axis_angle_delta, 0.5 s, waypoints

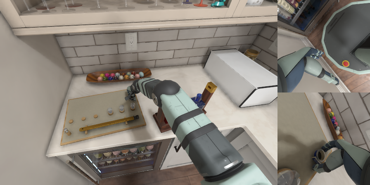R 703 -132 942, 3 -9 -100, 96 27 0, 56, tips 12 5 104, 20 73 105, 5 73 105, -8 34 55. L 27 189 480, -61 0 -79, -79 0 61, 81, tips 13 10 103, 18 -89 104, 3 -89 105, -11 -90 102. Base. Head -15 45. Camera 133 -21 1562, 68 -19 -71, -26 -96 0

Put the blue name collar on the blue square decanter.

right position: 0.0 0.0 -0.2; gripper: 4.4; thumb: 0.0 0.6 0.0; index: 0.0 -0.5 0.0; middle: 0.0 -0.5 0.0; ring: 0.0 0.0 0.0
left position: 0.0 0.0 0.0
base: 0.0 0.0 0.0
